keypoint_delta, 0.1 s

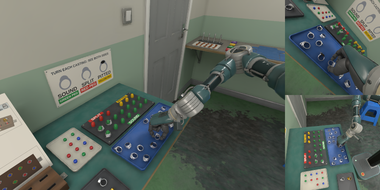R 72 530 479, 0 100 0, -92 0 38, 11, tips 15 29 124, 15 66 126, 7 44 74, -10 40 66, -22 39 60. Base. Camera 550, 1 55 84, 100 -1 0

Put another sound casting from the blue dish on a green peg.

R501501500496500502504500499t500501500i501495499m500500500r500500500l500500500 B500500500
